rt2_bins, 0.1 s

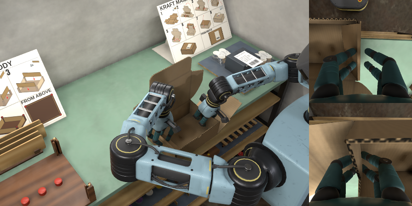R 473 -81 826, 28 1 -96, -2 100 0, 0, tips 18 -6 130, 19 6 130, -19 4 131, -19 -8 130. L 467 146 886, 1 -1 -100, -3 100 -1, 18, tips 19 17 131, 19 -18 130, -19 -18 130, -19 17 131. Base. Camera -137 660 1808, 57 -46 -69, -63 -78 0

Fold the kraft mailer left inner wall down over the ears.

0 128 128 128 128 128 128 255 128 128 128 127 128 129 128 128 127 127 128 127 128 128 128 128 128 128 213 128 128 128 128 128 128 128 128 128 128 128 128 128 128 128
